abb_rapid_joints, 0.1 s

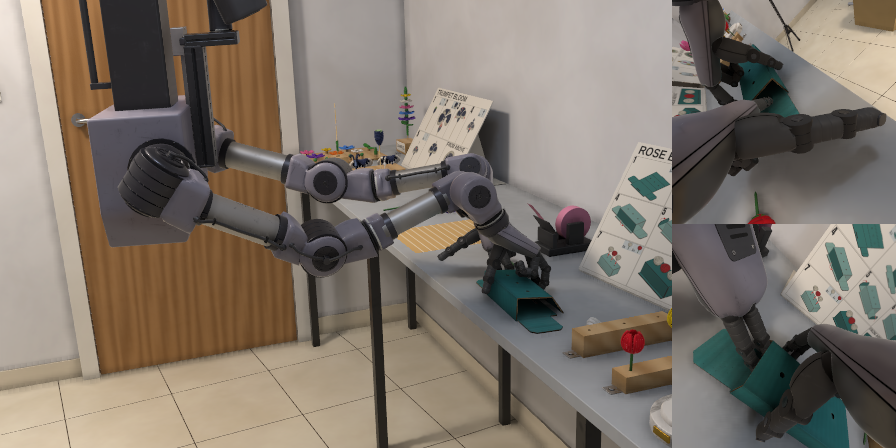R joints 53 -17 58 -14 -80 -4, 706 -109 823, -8 -9 -99, 97 20 -10, 96, tips 15 -13 122, 26 103 125, 5 101 125, -11 40 67, -27 37 60. L joints 67 -17 31 15 -83 -65, 690 30 803, 5 19 -98, -21 96 18, 96, tips 111 -8 76, 31 -146 94, 5 -161 92, -11 -38 59, -27 -36 54. Torso joints 291. Base. Camera 320 -1599 1419, 2 96 -28, 100 -4 -6
T_ROB_R: MoveAbsJ [52.7,-17.2,58.1,-13.5,-80.1,-3.9], vmax, fine, tool0;
T_ROB_R: g_MoveTo 96.0;
T_ROB_R: Set_thumb [14.9,-12.7,122.4];
T_ROB_R: Set_index [25.7,102.8,125.0];
T_ROB_R: Set_middle [5.0,100.7,124.7];
T_ROB_R: Set_ring [-11.3,39.8,66.5];
T_ROB_R: Set_little [-27.0,37.3,59.6];
T_ROB_L: MoveAbsJ [67.4,-17.1,31.4,15.2,-83.4,-64.6], vmax, fine, tool0;
T_ROB_L: g_MoveTo 96.0;
T_ROB_L: Set_thumb [110.6,-7.5,75.8];
T_ROB_L: Set_index [30.6,-145.6,94.4];
T_ROB_L: Set_middle [5.0,-160.7,92.3];
T_ROB_L: Set_ring [-11.3,-37.8,58.6];
T_ROB_L: Set_little [-26.8,-35.9,54.3];
Set_torso [290.6];
Set_base [0.0,0.0,0.0];

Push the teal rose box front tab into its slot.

T_ROB_R: MoveAbsJ [52.9,-17.2,58.1,-13.4,-81.1,-4.0], vmax, fine, tool0;
T_ROB_R: g_MoveTo 82.2;
T_ROB_R: Set_thumb [14.9,2.3,126.4];
T_ROB_R: Set_index [24.7,95.8,127.0];
T_ROB_R: Set_middle [5.0,96.7,125.7];
T_ROB_R: Set_ring [-11.3,39.8,65.5];
T_ROB_R: Set_little [-27.0,37.3,58.6];
T_ROB_L: MoveAbsJ [67.1,-17.0,30.8,15.3,-83.1,-64.7], vmax, fine, tool0;
T_ROB_L: Set_thumb [110.3,-7.6,76.0];
T_ROB_L: Set_index [29.6,-139.6,102.2];
T_ROB_L: Set_middle [5.0,-159.7,94.3];
T_ROB_L: Set_ring [-11.0,-37.9,58.6];
T_ROB_L: Set_little [-26.4,-36.1,54.3];
Set_base [0.0,0.1,0.0];
